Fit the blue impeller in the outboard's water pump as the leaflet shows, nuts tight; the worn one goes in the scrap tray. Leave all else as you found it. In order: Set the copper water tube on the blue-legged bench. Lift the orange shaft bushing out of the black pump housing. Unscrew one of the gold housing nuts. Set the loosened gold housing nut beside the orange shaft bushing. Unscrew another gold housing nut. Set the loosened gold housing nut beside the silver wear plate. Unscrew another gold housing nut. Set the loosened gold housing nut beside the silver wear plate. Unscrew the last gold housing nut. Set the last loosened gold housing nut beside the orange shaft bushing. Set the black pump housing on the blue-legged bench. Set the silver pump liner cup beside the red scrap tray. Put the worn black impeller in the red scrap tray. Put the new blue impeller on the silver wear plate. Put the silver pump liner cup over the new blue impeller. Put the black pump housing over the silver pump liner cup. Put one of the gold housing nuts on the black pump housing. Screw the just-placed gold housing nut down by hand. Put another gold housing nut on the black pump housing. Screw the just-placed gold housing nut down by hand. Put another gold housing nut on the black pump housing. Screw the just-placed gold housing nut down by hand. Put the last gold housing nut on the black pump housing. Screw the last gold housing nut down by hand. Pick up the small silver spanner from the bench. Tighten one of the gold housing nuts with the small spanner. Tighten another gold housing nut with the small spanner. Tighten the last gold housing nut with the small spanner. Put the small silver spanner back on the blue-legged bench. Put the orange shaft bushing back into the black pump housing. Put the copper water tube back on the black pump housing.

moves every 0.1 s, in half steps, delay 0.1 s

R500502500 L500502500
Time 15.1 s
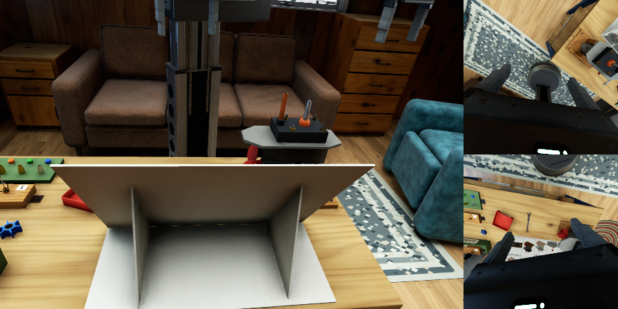C533 R477539432500600500587500550110e421465411 L600535439500600500413500450110e602454501

B505500505
B518500517
B533501531
L512510493 B542501540
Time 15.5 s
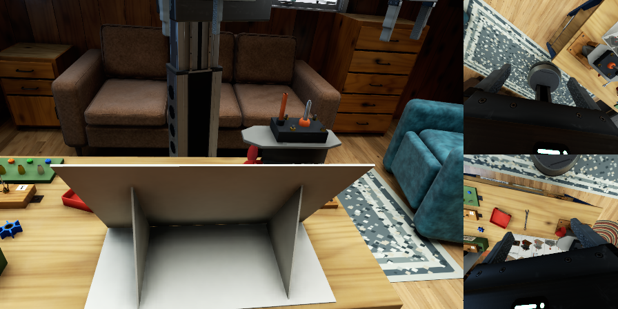C533 R485539427501600499584500554110e431465402 L607533440501600499416500446110e608454501

R515508491 B541501538
B532501530
B515500515
R481496516 L481490514
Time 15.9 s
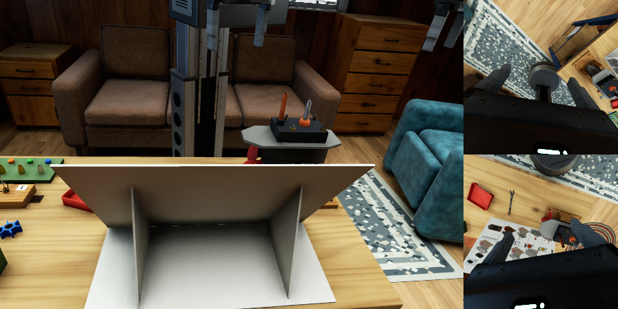C533 R507540413499600501579500561110e451465387 L628537437499600501421499439110e619454502

hold
R477494520
hold
L508506497
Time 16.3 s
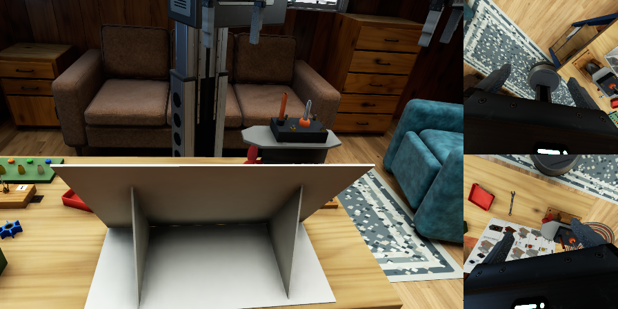C533 R502539417501600499579500561110e450464387 L622533441500600499421500439110e619453503

hold
hold
hold
hold
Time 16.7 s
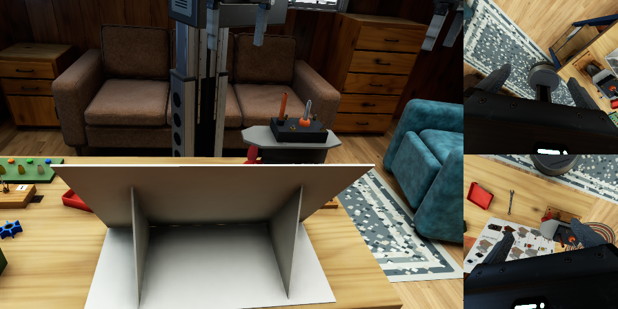C533 R505540414499600501579500561110e450465387 L626536438499600501421500439110e618455501

hold
R519508492500522500460e513484507 L507500512
R550520472500548500460e529470514 L527508512
R577528458500576500460e550452524 L544510523
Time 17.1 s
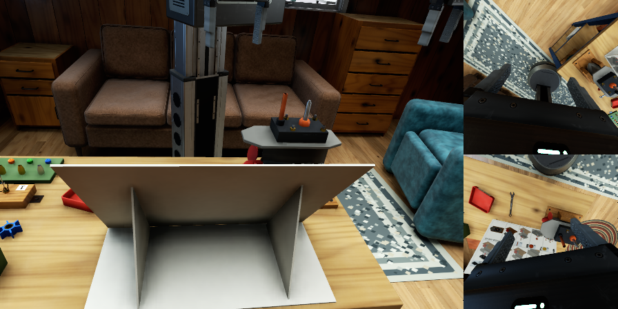C533 R507541414500600500587500549095e453463388 L625534441500600500421500439110e619454502

R587530455500592500460e564448529 L553506536
R589528455498598500460e574460528 L552500548
R585526455498594498464e574488518 L550498548
R569522461498578498500e559506509 L541500535
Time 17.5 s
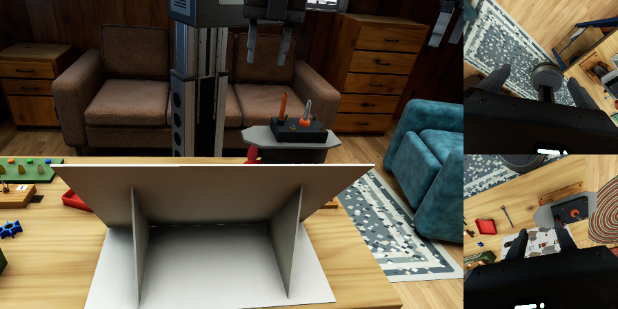C533 R524546405499600500599501487037e468457393 L636535449500600500421500439110e624454509

R550520470500558498500 L532502520
R527514482500532498500 L517504509
R510506493
hold
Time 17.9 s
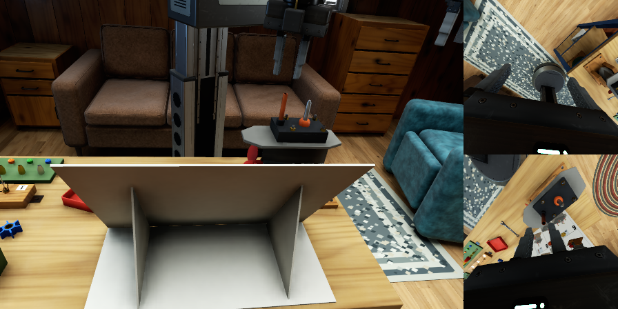C533 R531549400499600500592501461030e473459393 L640535451500600500421500439110e626454512

hold
R500502502
hold
hold
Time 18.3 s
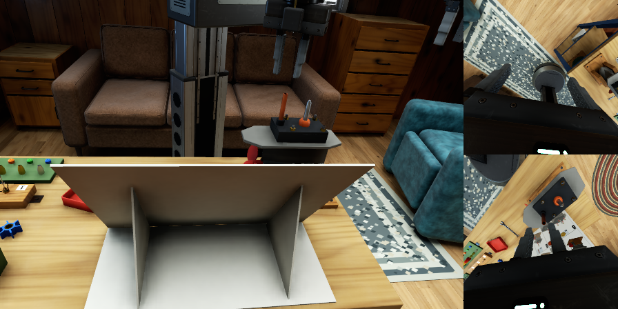C533 R531548400500600500592500462030e473459393 L640535452500600500421500439110e626454512

R502506498 L500504498
hold
L500504500
hold
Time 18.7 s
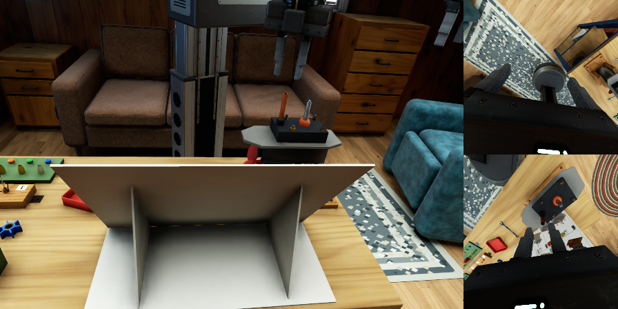C533 R531549400500600500592500462030e474459393 L640535451500600500421500439110e626455511

hold
hold
R502528496
R504554494500498500500
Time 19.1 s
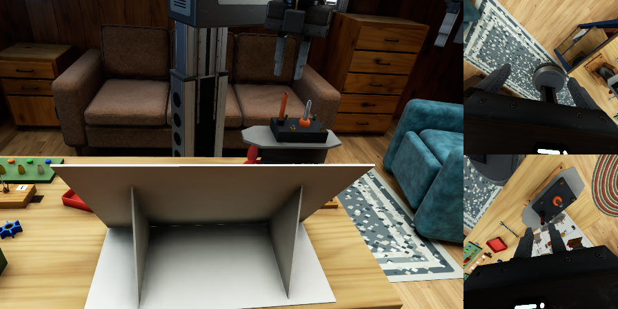C533 R531550400500600500592500462030e474460392 L640535451500600500421500439110e626455511

R504572494
R504570494
R502556498
R500536500
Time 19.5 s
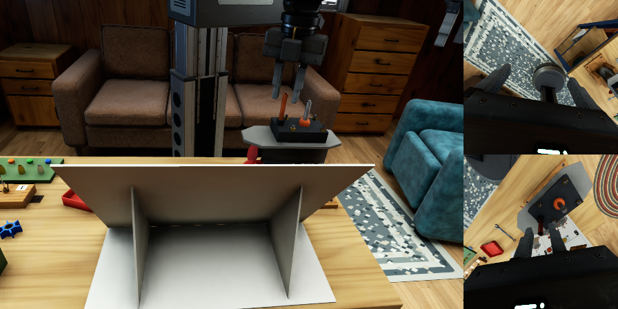C533 R532563399500600500593500463030e477469389 L640535451500600500421500439110e626455511

R498518502
hold
hold
R500502500500500500470
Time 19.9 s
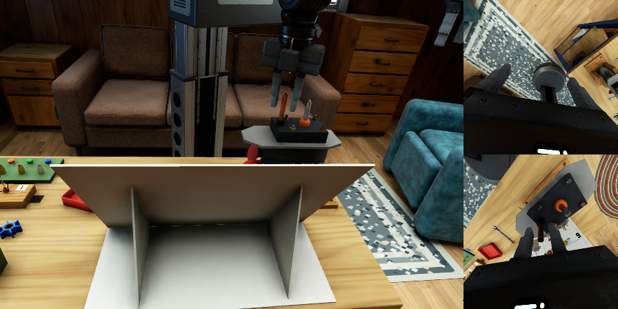C533 R532565399500600500593500463030e477471389 L640535451500600500421500439110e626455511

hold
hold
hold
hold
hold
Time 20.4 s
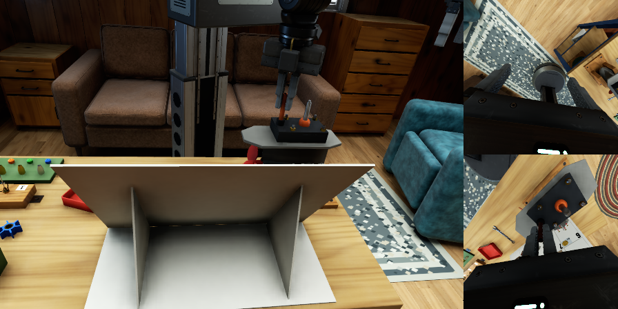C533 R532565399500600500593500463010e477470389 L640535451500600500421500439110e626455511

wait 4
R498500500
hold
hold
hold
R498468502
R490440507500510500500
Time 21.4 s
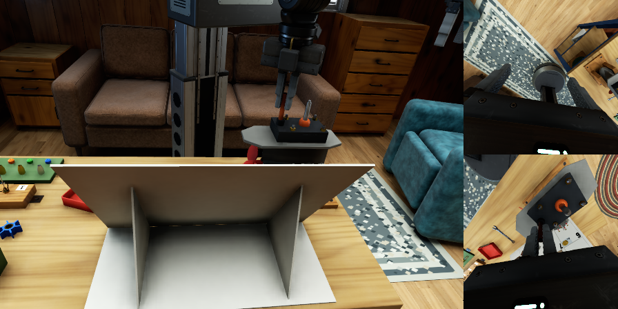C533 R532565399500600500593500463010e477469389 L640535451500600500421500439110e626455511

R458452527500546500500e458460503
R425494548500582500500e443490490 L498500502
R406544557500600500500e444524478
R408578555502598500500e456548475
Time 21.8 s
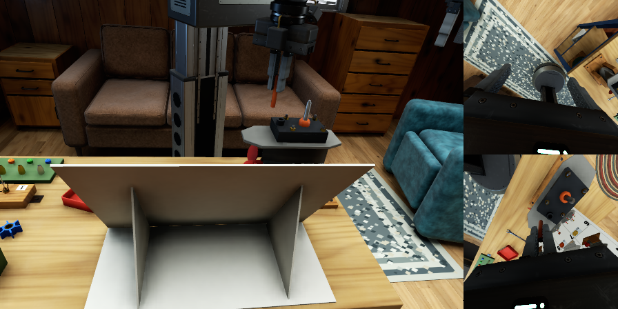C533 R522558405500600499573499431010e467467388 L640535452500600500421500439110e626455511

R419600548502590500500
R427610546502584502500
R431614545502578500500
R431616545500576500500
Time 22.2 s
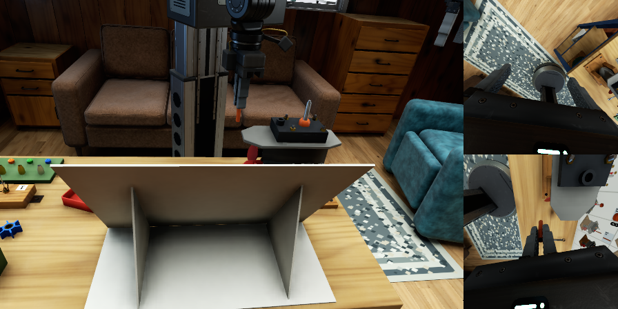C533 R508575414500600500527500404010e464478384 L640535451500600500421500439110e626455511

R431616543500576500500e493596488
R437616539500570500500e491596493
R458610527500548500500e488596497
R477602514500524500500e476602504
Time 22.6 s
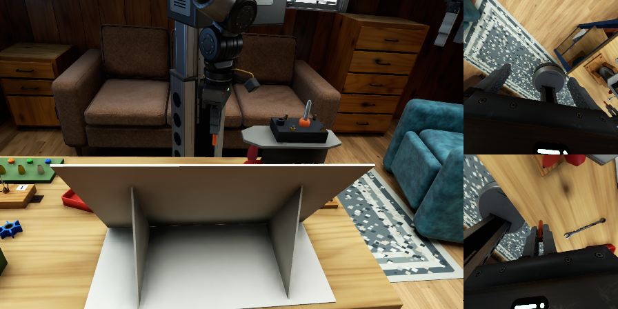C533 R495598423500600501476500403010e462499381 L640535451500600500421500439110e626455511

R492578505500510500500e478578506
R498548500500502498521
R500522500
hold
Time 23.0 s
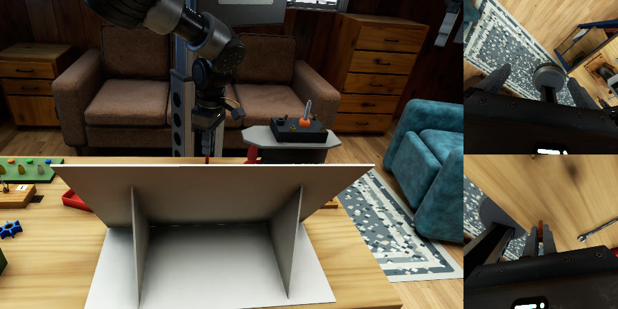C533 R492614424500600501465501406013e458516382 L640535451500600500421500439110e626455511

hold
hold
R500504500
hold
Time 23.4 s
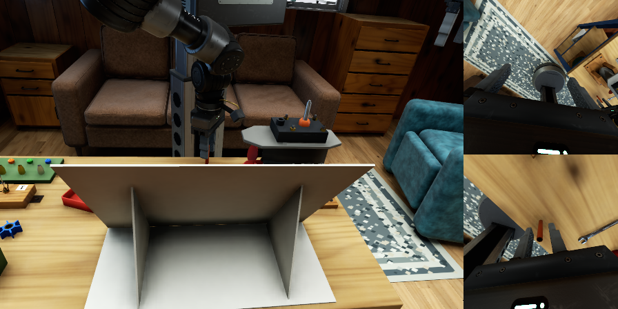C533 R492614424500600501466501406031e458516382 L640535451500600500421500439110e626455511

hold
hold
hold
hold
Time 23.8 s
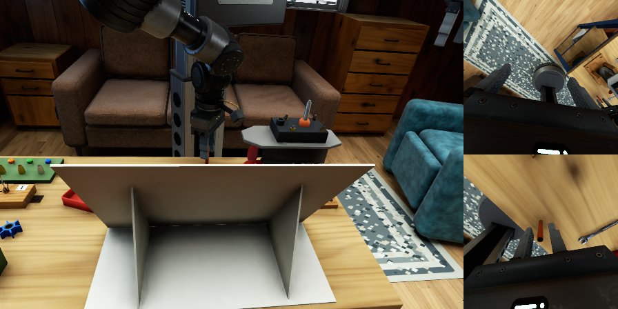C533 R492614424500600501466501406031e458516382 L640535451500600500421500439110e626455511

R502470500500502500500
R506436498500504500508
R525414488498514500500
R547414480500526502500
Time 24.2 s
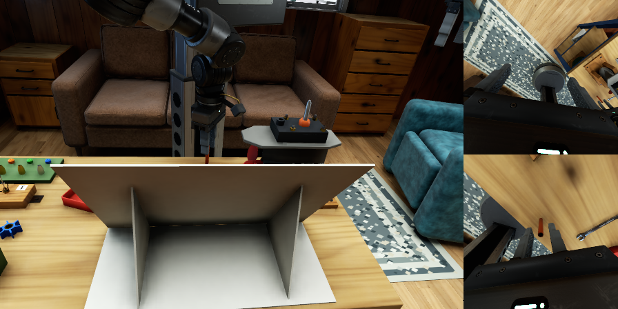C533 R493606424501600501464501407039e459508381 L640535451500600500421500439110e626455511

R564416473500534502500
R570420471500538502500e539408507
R572422468500540500500e535412511
R574422468500540500500e531422514
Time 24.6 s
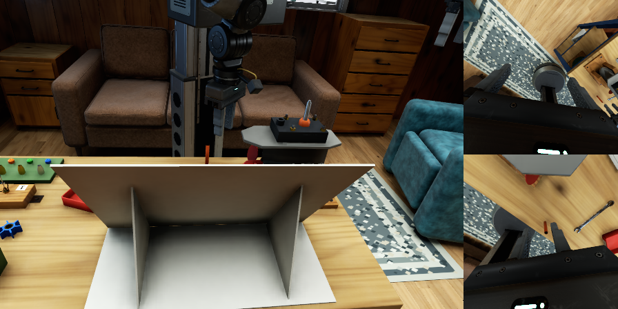C533 R505589419500600500443500418039e466491382 L640535451500600500421500439110e626454511

R572424470500540500500
R572424468500540500500
R572424468500538500500
R574424468500540500500e532428526
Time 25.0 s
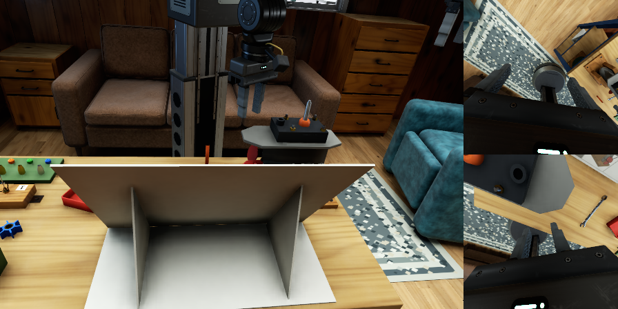C533 R519573412500600500423500437039e472479385 L640535451500600500421500439110e626455511

R574428470500540500500e539422533
R574430468500540500500
R572450468500540500500
R570474471500538500500
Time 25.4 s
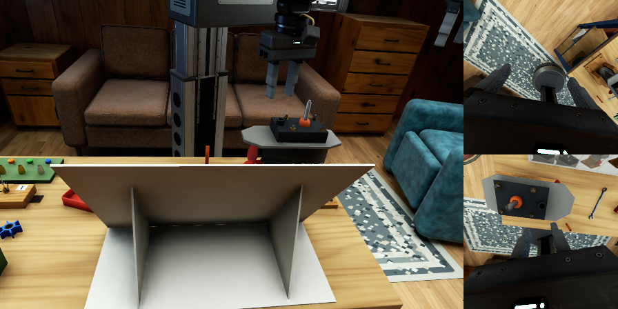C533 R532560407500600501410500457039e478469390 L640535451500600500421500439110e626455511

R560500473498532500500
R546512478498524500500
R525514488500514500500
R510508497500506498500
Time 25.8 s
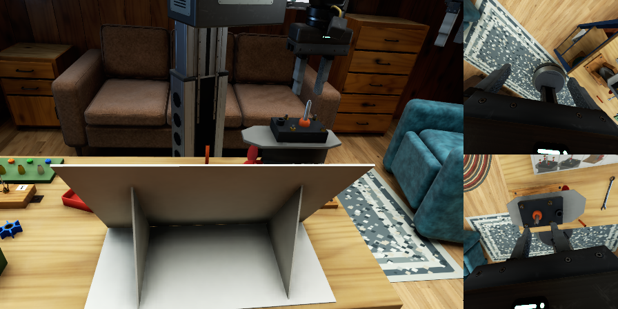C533 R544558401500600500402500479039e487470393 L640535451500600500421500439110e626455511

hold
R496502500
hold
R500516498
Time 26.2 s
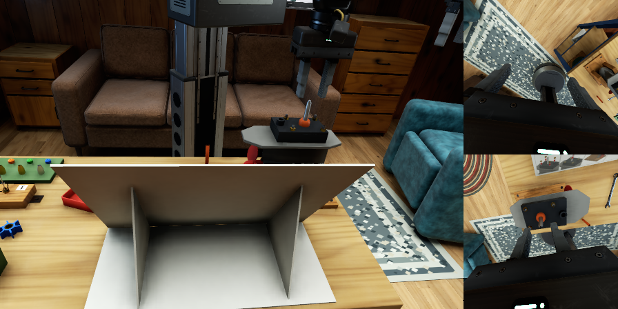C533 R545558401500600500402501481039e487471393 L640535451500600500421500439110e626455511

R502540500
R500562500
R498570498
R498562498e510528497
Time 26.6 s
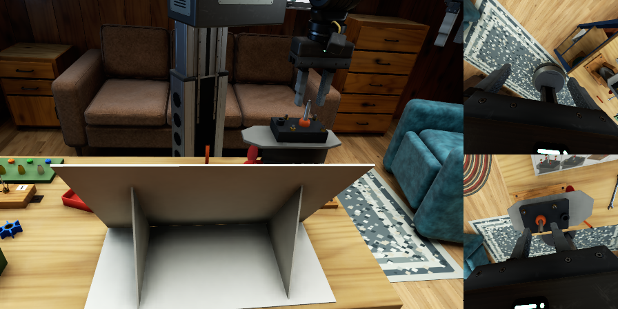C533 R545565401500600500402500481039e488475392 L640535451500600500421500439110e626455511

R500546500
R500526502
R500512502
hold
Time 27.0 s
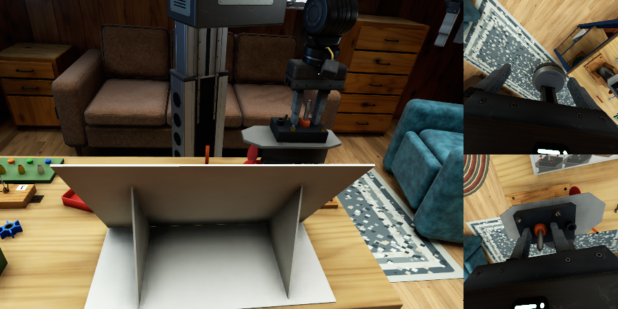C533 R545574401500600500402500481039e490481391 L640535451500600500421500439110e626455511

hold
R500502498500500500462
hold
hold
hold
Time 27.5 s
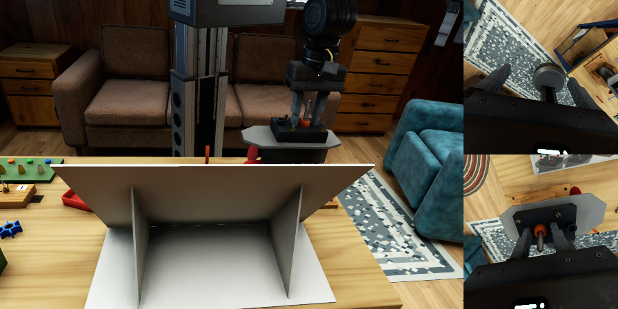C533 R545575400500600500402501481032e490481391 L640535451500600500421500439110e626455511

hold
hold
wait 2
R498474502
R498444502
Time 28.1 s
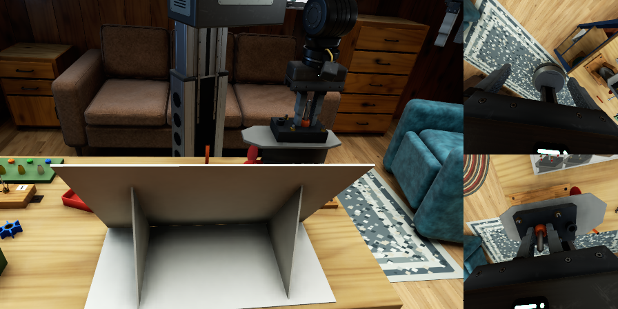C533 R545573400500600500402500481023e490480391 L640535451500600500421500439110e626455511

R498414502
R492406501500506502500e483428515
R464422497500536502500e459426509
R431456491500568502500e431452491
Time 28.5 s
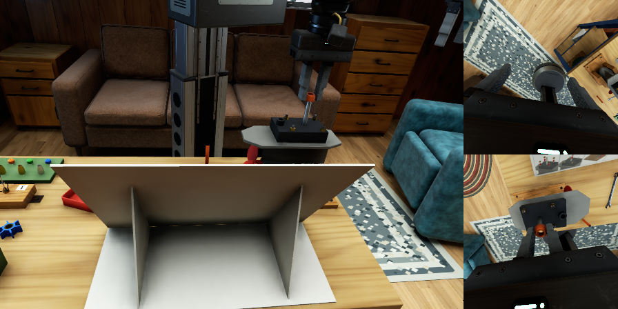C533 R543556400500600500401500490023e485467393 L640535451500600500421500439110e626455511

R405508487500592500500e409498469
R396552484500602500500e409536459
R398584484500600500500e417558460
R413594487502588500500e427562468
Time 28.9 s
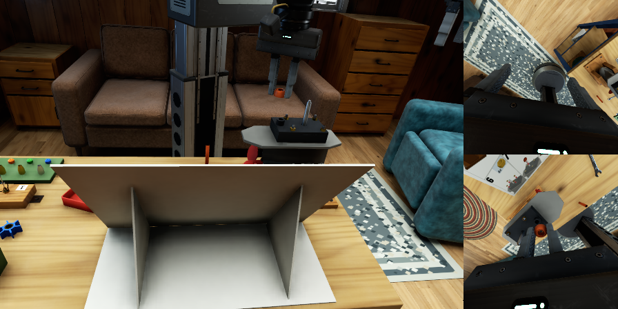C533 R524563398500600500415501552023e468472386 L640535451500600500421500439110e626455511

R441592493500560502500
R470584498500532502500
R490564501500512500500
R496544500500504498515
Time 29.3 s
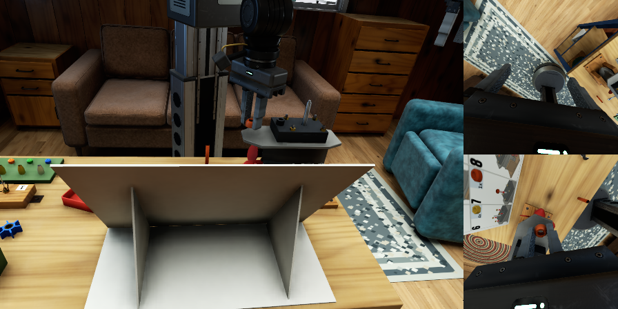C533 R516579397500600500433499575023e463484383 L640535451500600500421500439110e626455511

R498522500
hold
hold
hold
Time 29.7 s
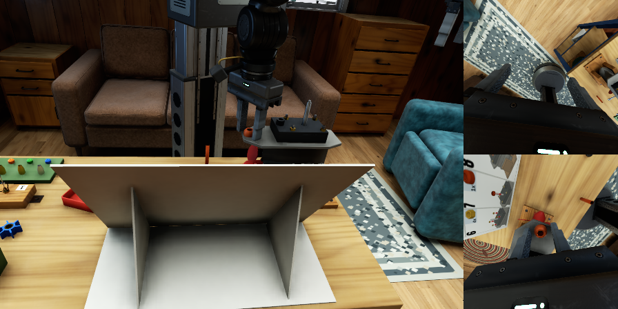C533 R515582397500600500434500575038e463486382 L640535451500600500421500439110e626455511

hold
hold
hold
R502474500500504500479
R508446503500514500500
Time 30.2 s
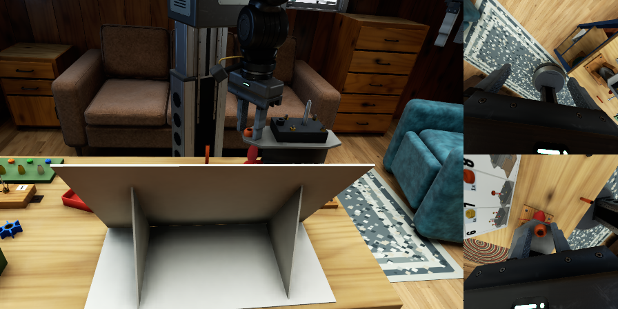C533 R515581397500600500434500575038e463485382 L640535451500600500421500439110e626455511

R527430512500546500500
R546434523500580502500e542446519
R558450528500600502500e560442525
R562468529500606502500e562458523
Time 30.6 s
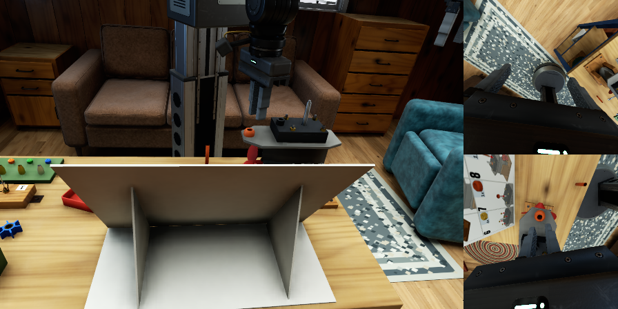C533 R521568399500600500466500594017e469475385 L640535451500600500421500439110e626455511

R560488529500608500500e560486519
R556502526500602500500e553504514
R542520519500580500500e543516509
R529530514500554500500e530522504
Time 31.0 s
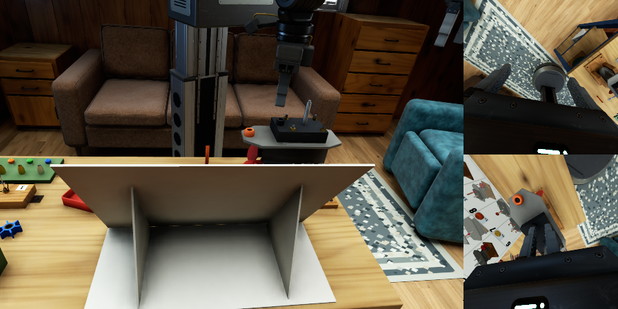C533 R533566405500600500535500594017e480476388 L640535451500600500421500439110e626455511

R515526507500528498500e514516501
hold
R500504500
hold
